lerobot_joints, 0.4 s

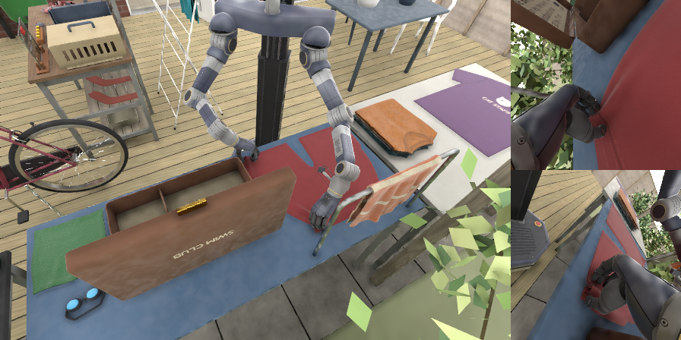R joints 19 49 -63 73 81 -84 -92, 456 15 816, 17 17 -97, -62 79 3, 32, tips 14 21 125, 21 68 125, 4 68 125, -12 66 122, -28 65 109. L joints 38 63 -50 35 70 -54 -66, 694 384 817, 20 18 -96, -77 64 -4, 32, tips 15 -23 125, 21 -71 126, 4 -68 126, -12 -66 122, -28 -64 109. Torso joints 545. Base. Camera 1262 245 1806, -60 -14 -79, -26 97 2
{"right_j1.pos": 19.2, "right_j2.pos": 49.4, "right_j3.pos": -62.9, "right_j4.pos": 72.6, "right_j5.pos": 81.4, "right_j6.pos": -84.1, "right_j7.pos": -91.9, "right_grip.pos": 34, "right_thumb_x.pos": 13.8, "right_thumb_y.pos": 20.9, "right_thumb_z.pos": 124.6, "right_index_x.pos": 20.6, "right_index_y.pos": 68.0, "right_index_z.pos": 125.3, "right_middle_x.pos": 4.1, "right_middle_y.pos": 68.2, "right_middle_z.pos": 124.8, "right_ring_x.pos": -12.4, "right_ring_y.pos": 65.9, "right_ring_z.pos": 121.8, "right_little_x.pos": -27.9, "right_little_y.pos": 65.3, "right_little_z.pos": 108.9, "left_j1.pos": 37.7, "left_j2.pos": 62.9, "left_j3.pos": -50.1, "left_j4.pos": 34.7, "left_j5.pos": 69.9, "left_j6.pos": -53.6, "left_j7.pos": -66.2, "left_grip.pos": 33, "left_thumb_x.pos": 15.1, "left_thumb_y.pos": -22.7, "left_thumb_z.pos": 124.6, "left_index_x.pos": 20.6, "left_index_y.pos": -71.0, "left_index_z.pos": 125.5, "left_middle_x.pos": 4.2, "left_middle_y.pos": -68.4, "left_middle_z.pos": 125.6, "left_ring_x.pos": -12.3, "left_ring_y.pos": -65.8, "left_ring_z.pos": 121.7, "left_little_x.pos": -27.9, "left_little_y.pos": -64.4, "left_little_z.pos": 108.9, "t1.pos": 545.4, "forward.pos": 0.0, "left.pos": 0.0, "turn_left.pos": 0.0}

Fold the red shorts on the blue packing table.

{"right_j1.pos": 18.7, "right_j2.pos": 49.1, "right_j3.pos": -63.1, "right_j4.pos": 72.6, "right_j5.pos": 81.1, "right_j6.pos": -83.8, "right_j7.pos": -91.3, "right_grip.pos": 18, "right_thumb_x.pos": 14.9, "right_thumb_y.pos": 29.5, "right_thumb_z.pos": 124.6, "right_index_x.pos": 20.5, "right_index_y.pos": 60.4, "right_index_z.pos": 125.3, "right_middle_x.pos": 4.1, "right_middle_y.pos": 60.8, "right_middle_z.pos": 125.1, "right_ring_x.pos": -12.4, "right_ring_y.pos": 57.8, "right_ring_z.pos": 121.8, "right_little_x.pos": -28.0, "right_little_y.pos": 57.1, "right_little_z.pos": 108.9, "left_j1.pos": 38.6, "left_j2.pos": 62.3, "left_j3.pos": -50.1, "left_j4.pos": 35.1, "left_j5.pos": 69.8, "left_j6.pos": -53.9, "left_j7.pos": -66.8, "left_grip.pos": 17, "left_thumb_x.pos": 15.0, "left_thumb_y.pos": -31.3, "left_thumb_z.pos": 124.6, "left_index_x.pos": 20.5, "left_index_y.pos": -62.8, "left_index_z.pos": 125.7, "left_middle_x.pos": 4.2, "left_middle_y.pos": -58.7, "left_middle_z.pos": 125.7, "left_ring_x.pos": -12.3, "left_ring_y.pos": -57.7, "left_ring_z.pos": 121.7, "left_little_x.pos": -28.0, "left_little_y.pos": -56.3, "left_little_z.pos": 108.9, "t1.pos": 545.0, "forward.pos": 0.1, "left.pos": 0.1, "turn_left.pos": 0.0}
